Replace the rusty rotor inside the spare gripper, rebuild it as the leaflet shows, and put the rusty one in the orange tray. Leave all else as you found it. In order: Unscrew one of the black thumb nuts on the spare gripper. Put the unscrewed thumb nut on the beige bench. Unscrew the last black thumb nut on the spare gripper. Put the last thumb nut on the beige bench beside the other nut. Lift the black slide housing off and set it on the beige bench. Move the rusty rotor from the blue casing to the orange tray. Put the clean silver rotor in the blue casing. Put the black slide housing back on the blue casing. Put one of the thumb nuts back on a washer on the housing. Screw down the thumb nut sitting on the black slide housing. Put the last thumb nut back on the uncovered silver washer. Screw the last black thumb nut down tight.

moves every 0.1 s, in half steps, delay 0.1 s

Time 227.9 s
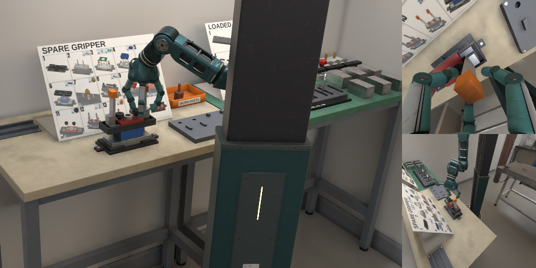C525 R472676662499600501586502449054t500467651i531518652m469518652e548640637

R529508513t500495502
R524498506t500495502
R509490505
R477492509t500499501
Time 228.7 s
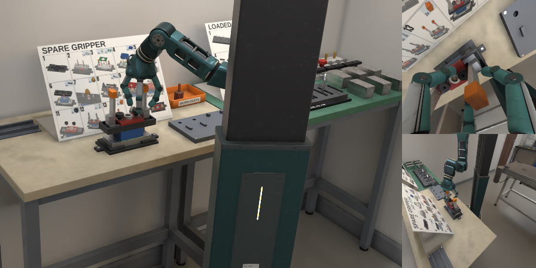C525 R469675666500600500586500449056t500463653i531518652m469518652e544640638

hold
hold
R512502472
R520506449
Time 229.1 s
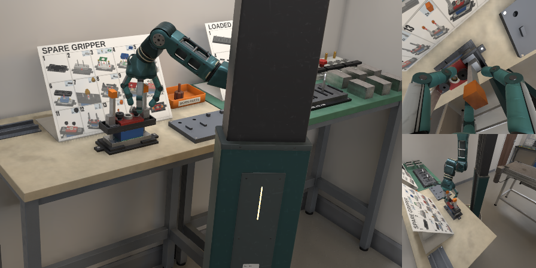C525 R471674663500600500586500449056t500464652i531518652m469518652e545640638

R516512461
R506516488
R497514510
R494512520
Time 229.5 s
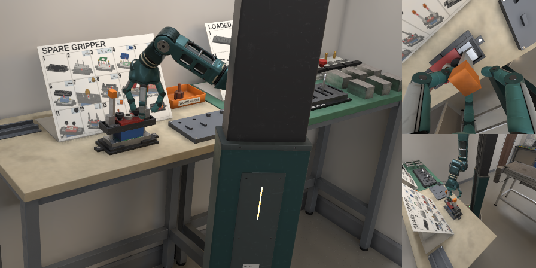C525 R472676659499600501586501449056t500465652i531518652m469518652e549640637

R501510528t500498501
R512510529t500496502
R523510521t500495502
R530508511t500494502
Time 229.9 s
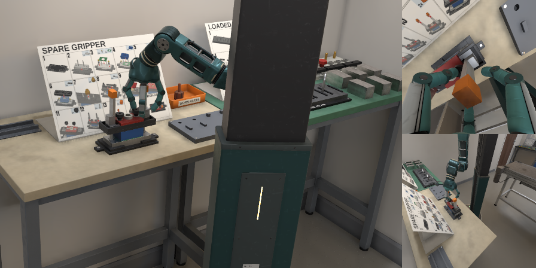C525 R473676663498600501586502449054t500466652i531518652m469518652e549640637

R524500506
R510492503t500497501
R491490495t500499501
R478494486t500501500
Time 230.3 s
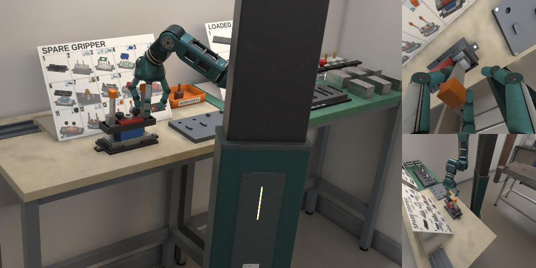C525 R475675663500600500586500449058t500461653i531518652m469518652e550640637

R481502476t500502499
R490504472t500503499
R499512479
R501516494
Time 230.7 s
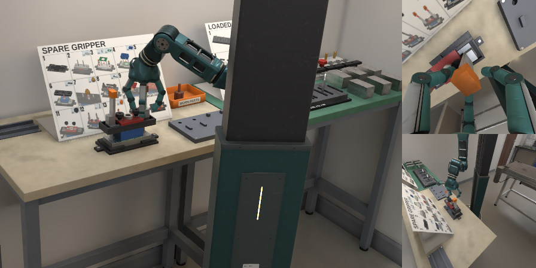C525 R472675659500600501586500449056t500463652i531518652m469518652e548640637

R497514510
R496512521
R503510529t500497501
R513510527t500496502
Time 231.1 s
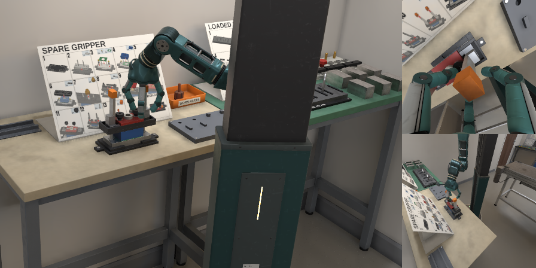C525 R471676661499600501586502449054t500467651i531518652m469518652e548640637

R524510519t500495502
R530508511t500495502
R524500506t500495502
R510492503
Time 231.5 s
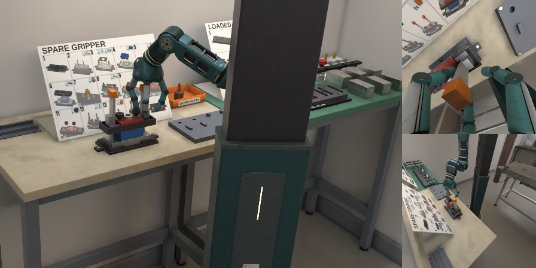C525 R475676663498600501586502449057t500463653i531518652m469518652e551640636

R491490495
R478494486t500502499
R481502476t500503499
R490504472
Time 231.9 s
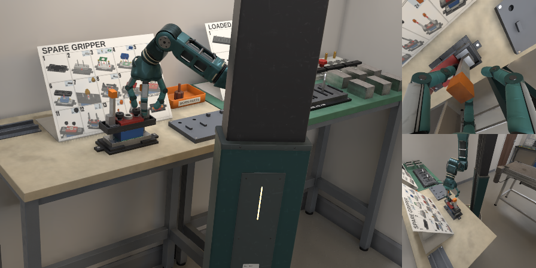C525 R473675662500600500586500449057t500462653i531518652m469518652e549640637

R499512481
R503516495
R497514510
R496512521
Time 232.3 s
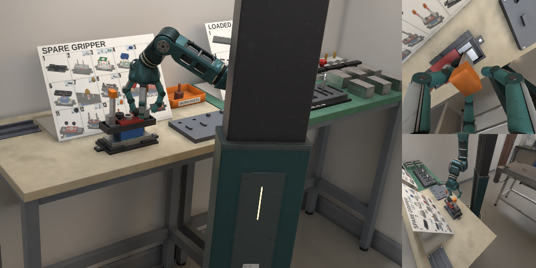C525 R472676659499600501586501449056t500464652i531518652m469518652e549640637

R504510527
R513510527t500496501
R523510521t500495502
R530508511
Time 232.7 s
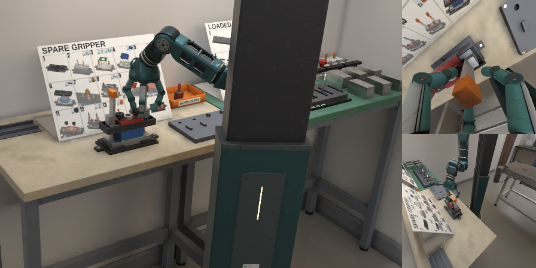C525 R472676663499600501586502449054t500466651i531518652m469518652e548640637

R524498506t500496502
R509492505
R477490509
R456494511t500502499
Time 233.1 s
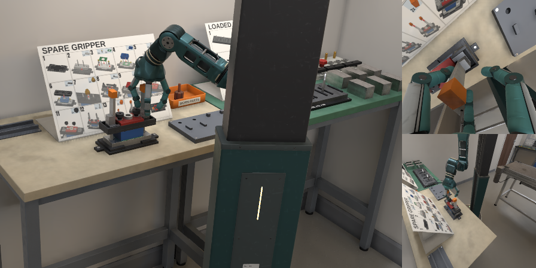C525 R476675664500600500586501449058t500461653i531518652m469518652e551640636

R464498508
hold
hold
hold
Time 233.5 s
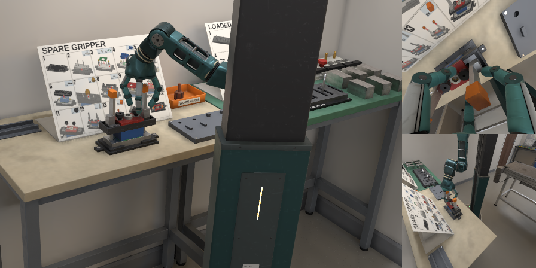C525 R469675666501600500586500449056t500463652i531518652m469518652e544640639

hold
R511504474
R520506449
R516512461
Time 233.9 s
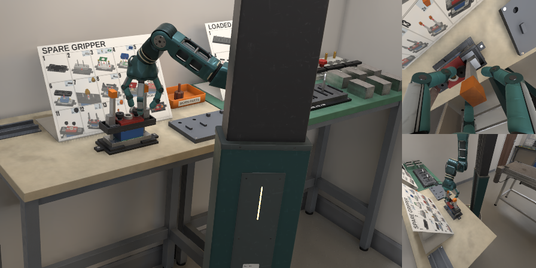C525 R472675660500600500586500449056t500463652i531518652m469518652e548640637

R506516488
R498514508
R494512520
R501510528t500499501
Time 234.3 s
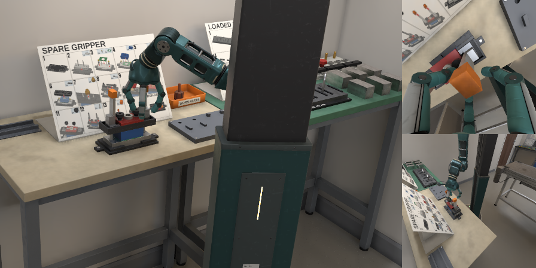C525 R472676659499600501586502449055t500466651i531518652m469518652e549640637

R512510529t500497502
R524510519t500496502
R530508511t500495502
R524500506t500496502
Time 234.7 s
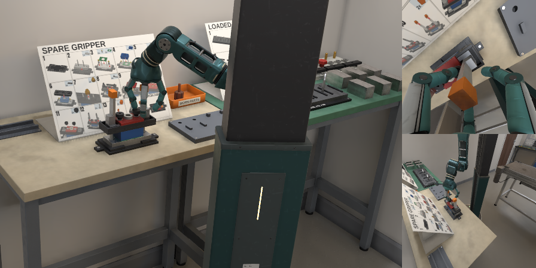C525 R474676663498600501586502449056t500465652i531518652m469518652e550640637

R511492501
R491490495
R476494485t500501499
R481502476t500502499
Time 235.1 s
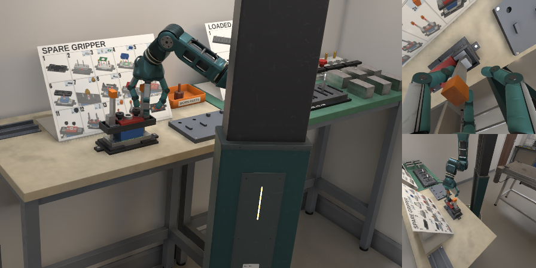C525 R475675663500600500586500449057t500462654i531518652m469518652e550640637

R492504473
R499512481
R501516494
R497514510
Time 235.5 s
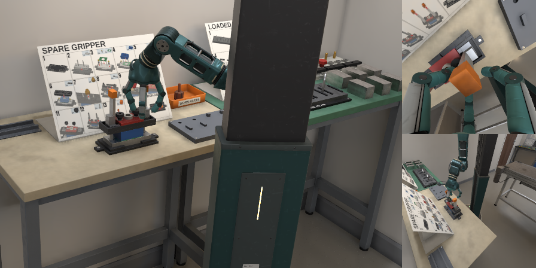C525 R472676659500600501586501449056t500464652i531518652m469518652e549640637

R496512521
R502510526
R513510527t500496501
R523510521t500495502
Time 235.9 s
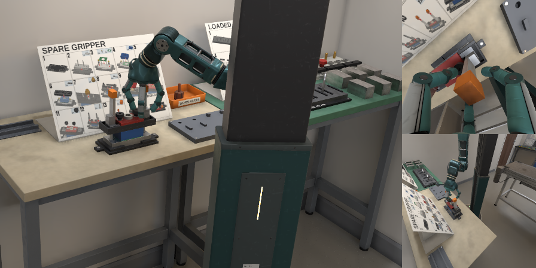C525 R472676662499600501586502449054t500467651i531518652m469518652e549640637

R530508511t500495502
R524498506t500496502
R512492502t500498501
R491490495
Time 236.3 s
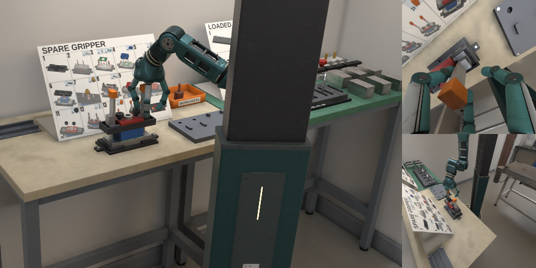C525 R476676664499600501586501449058t500461653i531518652m469518652e551640636

R476494485t500502499
R481500476
R492504473
R499512481t500501500
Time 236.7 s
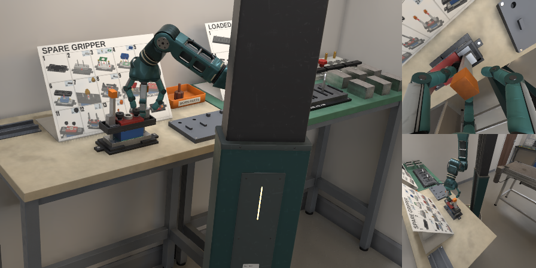C525 R473675660500600500586500449057t500463652i531518652m469518652e548640637

R501518494
R497512510
R496512521
R501510528
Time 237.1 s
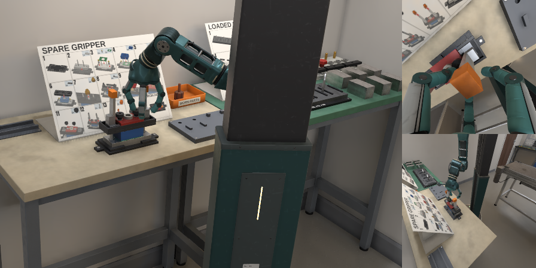C525 R472676659499600501586501449054t500466651i531518652m469518652e549640637

R513510527t500495502
R523510521t500494502
R529508513t500493502
R523498508t500494502
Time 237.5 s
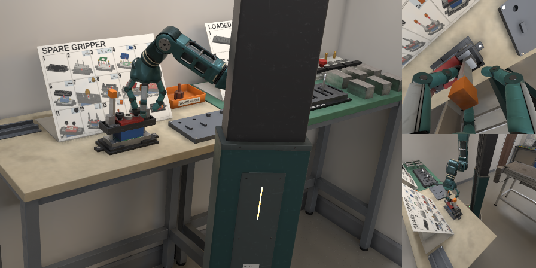C525 R474676663498600501586502449056t500464652i531518652m469518652e551640636

R509490505
R479490509
R458494512t500502499
R464500508t500503499
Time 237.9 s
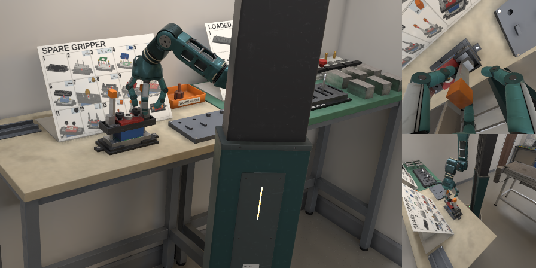C525 R473675665500600500586500449058t500460653i531518652m469518652e549640637

hold
hold
Rt500501500
hold
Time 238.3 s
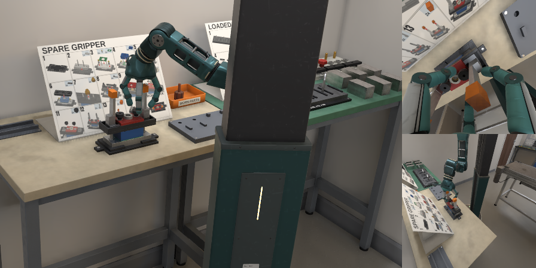C525 R470675665500600500586500449057t500463652i531518652m469518652e544640638

hold
R496496495500506500500t500494500i505503500m495503500
R493492487500512500500t500493500i506504500m494503500
R492488480500516500500
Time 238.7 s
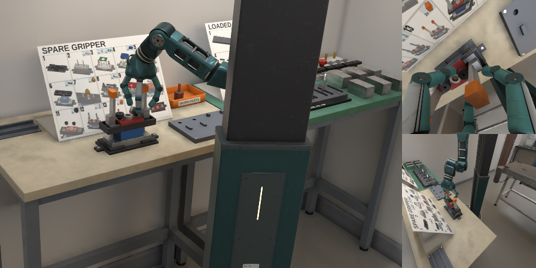C525 R469674665500600500584500446061t500461653i533519652m467519652e544640638

R495486470500520500500
R503486454500518500500
R514488439500512500500
R525488423500508500500
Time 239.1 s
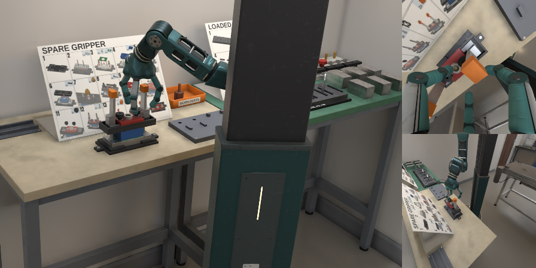C525 R470671655500600500576500435070t500457652i537522652m463521652e543640638

R528486416498508499500
R525488425498508499500
R522492441
R513496462499504497500
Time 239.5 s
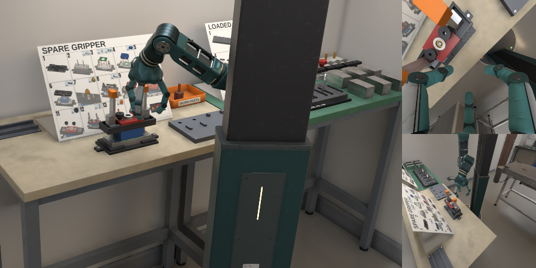C525 R475669640500600500573501432070t500457652i537522652m463521652e546640637

R508498477
R504498488
hold
R500500500
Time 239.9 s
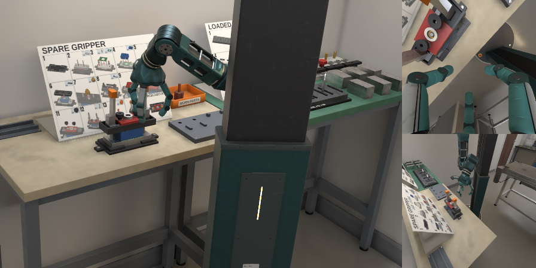C525 R476668636501600500572500431070t500457652i537522652m463521652e546640636

hold
hold
hold
hold
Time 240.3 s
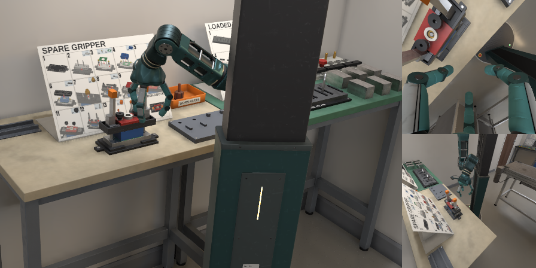C525 R476668636501600500572500431070t500457652i537522652m463521652e546640636

hold
hold
hold
hold
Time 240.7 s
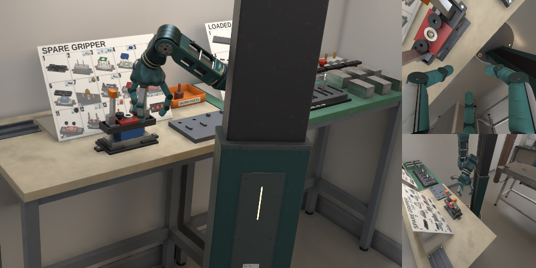C525 R476668636501600500572499431070t500457652i537522652m463521652e546640636

done
